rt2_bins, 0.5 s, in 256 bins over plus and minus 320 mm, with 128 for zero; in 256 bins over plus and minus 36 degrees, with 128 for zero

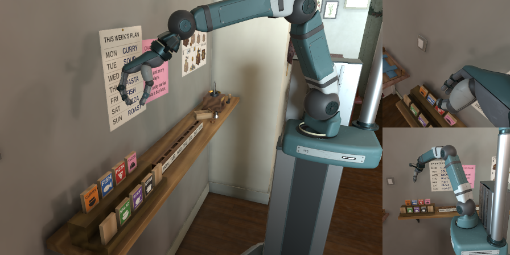R 471 -486 367, 32 6 -95, 26 -97 3, 21, tips 15 28 124, 21 64 125, 4 65 125. Base. Camera 1122 -74 607, -86 -33 -39, -36 93 0

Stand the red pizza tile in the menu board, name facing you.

0 124 107 88 134 113 98 203 128 128 128 128 128 128 128 128 128 128 128 128
